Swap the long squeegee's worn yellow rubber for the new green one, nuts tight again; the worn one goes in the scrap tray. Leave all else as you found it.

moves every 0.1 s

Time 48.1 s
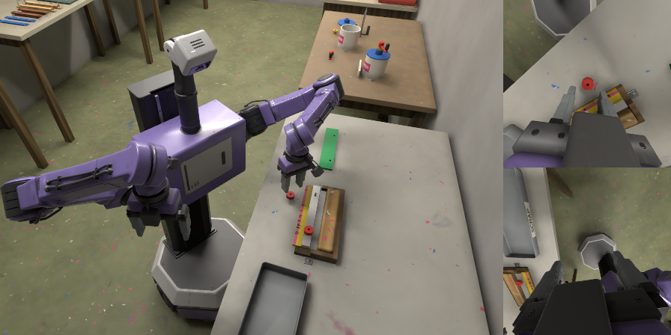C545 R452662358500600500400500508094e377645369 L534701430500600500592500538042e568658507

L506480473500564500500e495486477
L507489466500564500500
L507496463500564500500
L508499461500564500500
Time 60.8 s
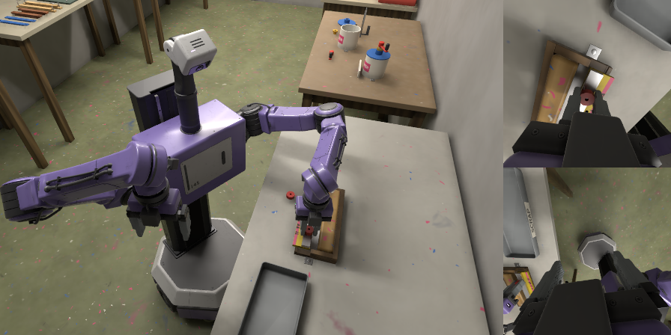C545 R452662358500600500400500508094e377645368 L543706390500600500400500502025e565663471

hold
hold
hold
L500500500500500500511
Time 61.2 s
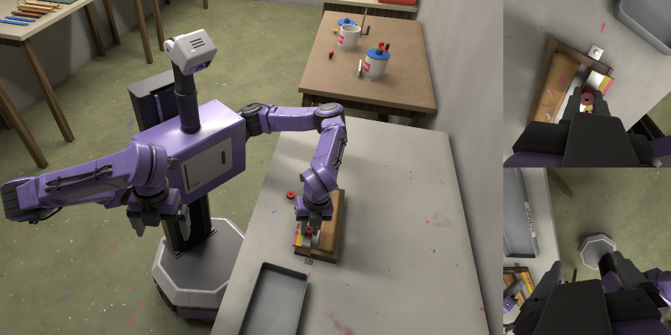C545 R452662358500600500400500508094e377645368 L543706390500600500400500499030e565663471

hold
L500500500500504500500
L500500501500523500500
L500499501500546500500
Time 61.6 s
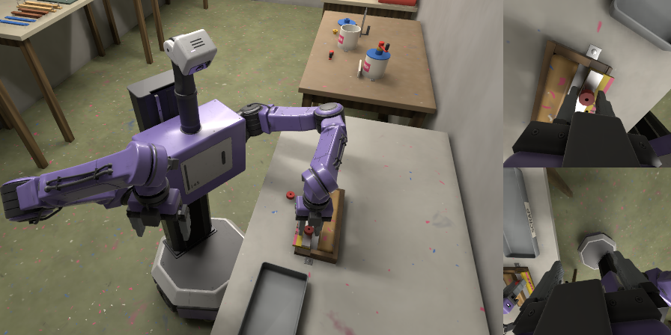C545 R452662358500600500400500508094e377645368 L543706390500600500401500510036e565663471

L500499501500564500500
L500499500500572500500
L500500500500575500500
L500500500500576500500
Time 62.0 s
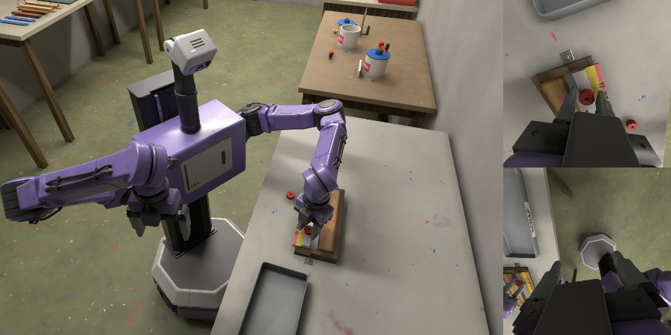C545 R452662358500600500400500508094e377645368 L543706390500600500437500577036e564661471

L500500500500576500500
L500500500500576500500
L500500500500575500500
L500500500500575500500
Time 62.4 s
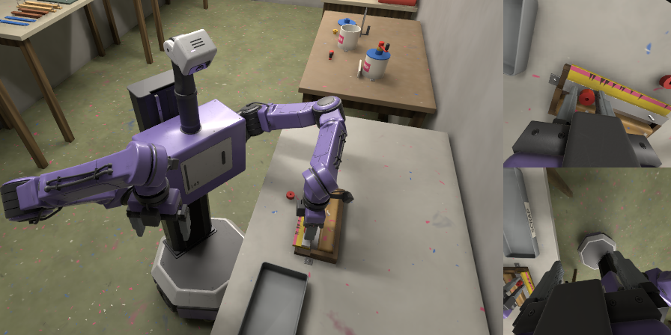C545 R452662358500600500400500508094e377645368 L543706391500600500515500599036e563658472

L500500500500576500500
L500499500500576500500
L500500500500576500500e499498500
L500500500500576500500
